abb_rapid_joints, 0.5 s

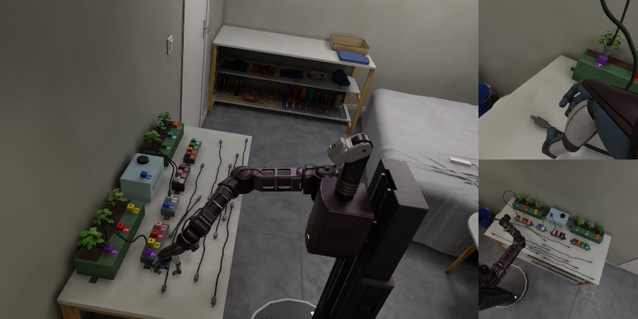R joints 78 8 -94 76 49 -46 87, 577 157 50, -5 45 -89, 99 11 0, 23, tips 13 14 91, 14 62 91, 5 37 63, -8 34 56, -18 33 50. Torso joints 580. Base. Camera 371 905 1075, 2 -82 -57, -99 -11 12
MoveAbsJ [78.2,7.6,-94.0,75.9,48.8,-46.4,87.1], vmax, fine, tool0;
g_MoveTo 22.7;
Set_thumb [13.2,13.9,91.0];
Set_index [13.7,61.7,91.5];
Set_middle [5.4,36.7,62.6];
Set_ring [-8.3,33.7,55.7];
Set_little [-18.0,33.0,50.2];
Set_torso [579.8];
Set_base [0.0,0.0,0.0];

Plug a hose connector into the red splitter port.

MoveAbsJ [77.8,7.9,-93.6,75.1,49.1,-45.3,86.7], vmax, fine, tool0;
g_MoveTo 15.6;
Set_thumb [13.9,19.7,90.3];
Set_index [13.7,57.7,91.5];
Set_middle [5.6,36.3,62.8];
Set_ring [-8.1,33.4,55.8];
Set_little [-17.3,32.6,50.4];
Set_base [0.0,0.1,0.0];
